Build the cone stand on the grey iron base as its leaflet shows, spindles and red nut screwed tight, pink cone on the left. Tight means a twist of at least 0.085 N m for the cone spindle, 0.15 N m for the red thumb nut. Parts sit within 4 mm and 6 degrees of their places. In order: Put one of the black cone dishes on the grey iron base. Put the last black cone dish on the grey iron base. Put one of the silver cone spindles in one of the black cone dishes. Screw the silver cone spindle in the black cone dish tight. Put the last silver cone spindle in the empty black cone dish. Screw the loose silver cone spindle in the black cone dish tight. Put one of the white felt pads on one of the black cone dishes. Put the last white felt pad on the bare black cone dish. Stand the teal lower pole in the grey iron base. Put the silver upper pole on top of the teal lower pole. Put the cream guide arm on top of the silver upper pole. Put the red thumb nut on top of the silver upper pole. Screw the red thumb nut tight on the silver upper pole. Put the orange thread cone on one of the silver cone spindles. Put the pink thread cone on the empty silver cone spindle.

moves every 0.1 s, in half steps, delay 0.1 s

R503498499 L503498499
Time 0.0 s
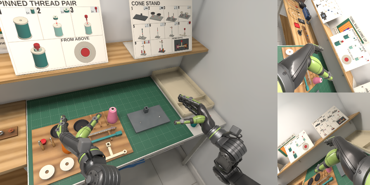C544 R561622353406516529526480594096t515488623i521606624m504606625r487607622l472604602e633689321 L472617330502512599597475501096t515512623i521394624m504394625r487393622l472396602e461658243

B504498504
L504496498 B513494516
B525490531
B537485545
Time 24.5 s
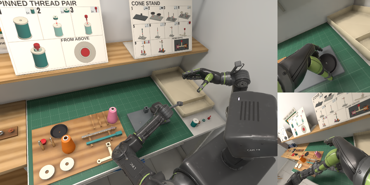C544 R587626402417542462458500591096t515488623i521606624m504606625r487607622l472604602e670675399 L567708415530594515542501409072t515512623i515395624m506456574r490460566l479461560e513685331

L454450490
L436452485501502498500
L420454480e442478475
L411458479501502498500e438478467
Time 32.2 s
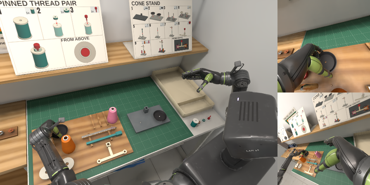C544 R586626401418542462458500591096t515488623i521606624m504606625r487607622l472604602e670675399 L421715374528593525565501424058t515505625i515407626m506456571r490460563l479461557e474671288

Lm500500497
Li500516501m500500497r500500497l500500498
L501496498t500482503m500500497r500500497l500500498
L501486498e495490497
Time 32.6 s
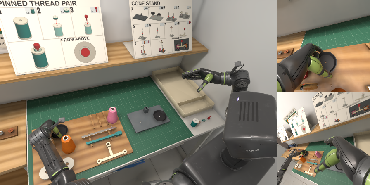C544 R586626401418542462458500591096t515488623i521606624m504606625r487607622l472604602e670675399 L421715374528593525565501424058t515505625i515408626m506456568r491460560l479461554e474671288

L504474498m500500497r499499498l500499498
L509462501500502500500
L518458502
L534450506500504500500t500483502m500499498r500499499l500499499
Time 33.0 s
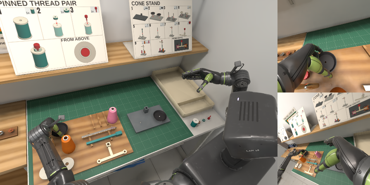C544 R586626401418542462458500591096t515488623i521606624m504606625r487607622l472604602e670675399 L422709375529593525565501424058t515505625i515407626m506456564r490459557l479460552e473669287

L551446509
L568444513500504500500
L580444516500506500500r500499499
L589448517500506500500
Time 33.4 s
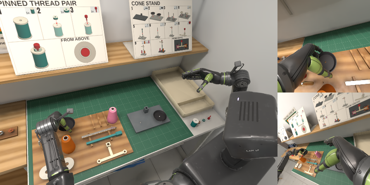C544 R586626401418542462458500591096t515488623i521606624m504606625r487607622l472604602e670675399 L435698377529593524563501422058t515505625i515407626m506455563r490459557l478459551e472668281

L593454517501506498500
L593460517501506498500
L595464519500506500500e498496503
L598468518500506500500
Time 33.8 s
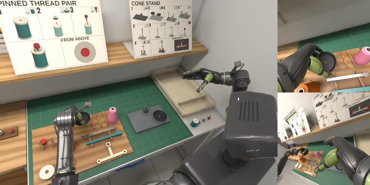C544 R586626401418542462458500591096t515488623i521606624m504606625r487607622l472604602e670675399 L455688381530593523559501420058t515505625i515407626m506455563r490458556l478459551e471667279

L598472518501506498500
L600476519501506498500
L600480519500504500500
L601486517500504500500
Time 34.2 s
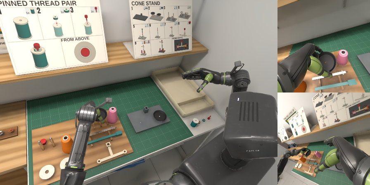C544 R586626401418542462458500591096t515488623i521606624m504606625r487607622l472604602e670675399 L477683386531592523556502417058t515505625i515407626m506455563r490458556l478459551e472668283

L602492518
L601498520
L599502521500502500500
L599512521
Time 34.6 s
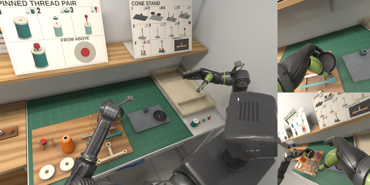C544 R586626401417542462458500591096t515488623i521606624m504606625r487607622l472604602e670675399 L500682390531592522555502416058t515505625i515407626m506455563r490458556l478459551e475671292

L597520520502502501500
L594530520e532524547
L590540520
L581552519
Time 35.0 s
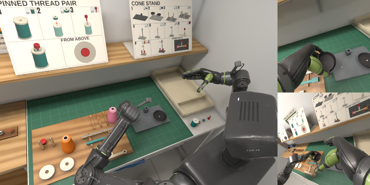C544 R586626402417542462458500591096t515488623i521606624m504606625r487607622l472604602e670675399 L521688395531593522554502416058t515505625i515407626m506455563r490458556l478459551e481676303

L570560517501500498500
L549558513501498498500
L529552507
L513542501
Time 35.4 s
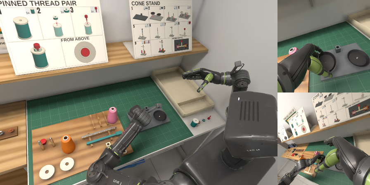C544 R587626402417542462458500591096t515488623i521606624m504606625r487607622l472604602e670675399 L534701399531592523555502416058t515505625i515407626m506455563r490458556l478459551e490684309

L506530499
L501514498
hold
hold
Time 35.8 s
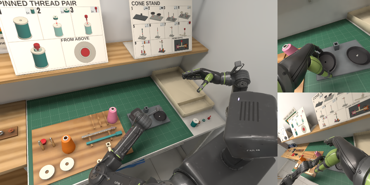C544 R586626402417542462458500591096t515488623i521606624m504606625r487607622l472604602e670675399 L536707400531592523555502416058t515505625i515407626m506455563r490458556l478459551e492688308

L500500500499500502500
L500502500498500503500
L500504500
L499508497
L499512497
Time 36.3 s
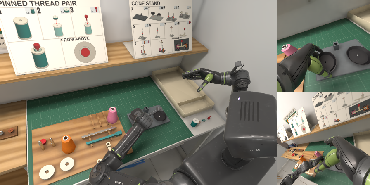C544 R586626402417542462458500591096t515488623i521606624m504606625r487607622l472604602e670675399 L536708400530593522555502416058t515505625i515407626m506455563r490458556l478459551e493688309

L499510497
L499506497
hold
hold
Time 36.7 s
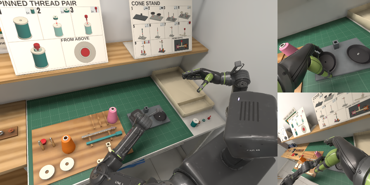C544 R586626402417542462458500591096t515488623i521606624m504606625r487607622l472604602e670675399 L536710400530593522555502416058t515505625i515407626m506455563r490458556l478459551e493689308

Lt499483502i502517501r500499500l500499500
hold
L497498498
L497498498499500502500
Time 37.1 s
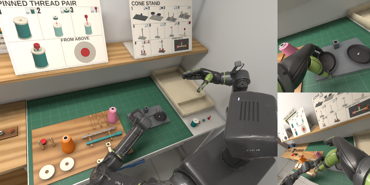C544 R586626402417542462458500591096t515488623i521606624m504606625r487607622l472604602e670675399 L536710400530593522555502416058t514505625i516407626m506455563r490457556l478458551e493689308

hold
L501500498
L501502498t502484502
L499504497
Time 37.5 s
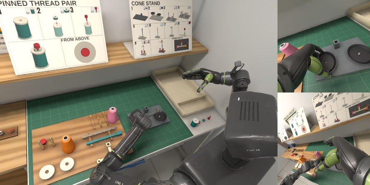C544 R586626402417542462458500591096t515488623i521606624m504606625r487607622l472604602e670675399 L535711400529593521555502416058t513505625i516407626m506455563r490457556l478458551e493689308

hold
L499502497e496496502
L499504497
L499506497
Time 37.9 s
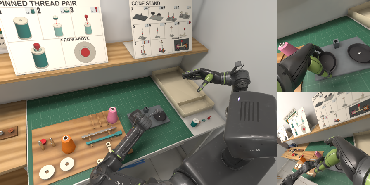C544 R586626402417542462458500591096t515488623i521606624m504606625r487607622l472604602e670675399 L535712400529593521555502416058t514505625i516407626m506455563r490457556l478458551e493688308

L501504498
L501502498
L499502497
L499504497
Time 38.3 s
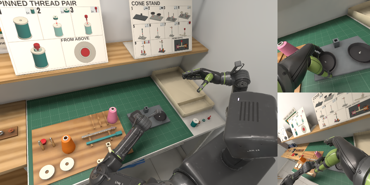C544 R586626402417542462458500591096t515488623i521606624m504606625r487607622l472604602e670675399 L535713400529593521555502416058t514505625i516407626m506455563r490457556l478458551e493689308

L499504497
L499498497
hold
hold
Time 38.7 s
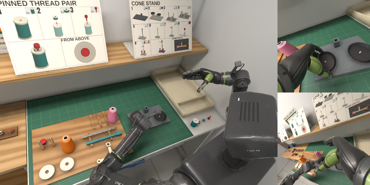C544 R586626402417542462458500591096t515488623i521606624m504606625r487607622l472604602e670675399 L535713400529593521555502416058t515505625i516407626m506455563r490457556l478458551e493689307

hold
hold
Lt501483502i499517500
Lt501487502i499514500
Lt500495501i500505501
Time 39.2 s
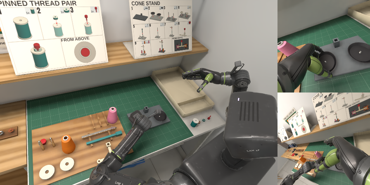C544 R586626402417542462458500591096t515488623i521606624m504606625r487607622l472604602e670675399 L535713400529593521555502416058t515505625i516407626m506455563r490457556l478458551e493689307

Lt500501500i502499500
Lt499503500i501497501
Lt500504499i501495500
Lt500505499i500489498m500501505r500501504l500500502
